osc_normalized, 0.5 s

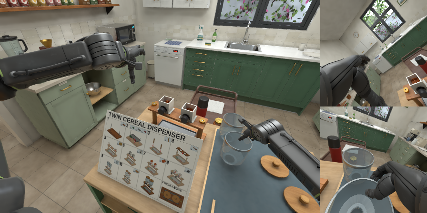R 715 -114 145, 16 34 -93, 90 -43 -1, 28, tips 12 19 105, 18 59 105, 3 60 105, -11 60 102, -24 62 92. L 575 330 451, 50 9 -86, -85 -15 -50, 81, tips 13 26 94, 17 -104 94, 3 -105 96, -10 -105 93, -25 -101 75. Base. Head 25 36. Camera 134 38 657, 73 34 -59, 42 -91 0

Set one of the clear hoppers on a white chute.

[0.000, 0.000, 0.000, 0.000, 0.000, 0.000, 0.57, 0.001, 0.040, 0.005, -0.002, -0.024, -0.002, 0.000, -0.032, 0.000, 0.000, -0.028, 0.000, 0.003, -0.033, 0.000, 0.000, 0.000, 0.000, 0.000, 0.000, 0.000, -1.00, 0.000, 0.000, 0.000, 0.000, 0.000, 0.000, 0.000, 0.000, 0.000, 0.000, 0.000, 0.000, 0.000, 0.000, 0.000, 0.000, 0.000, 0.000, 0.000, 0.000]
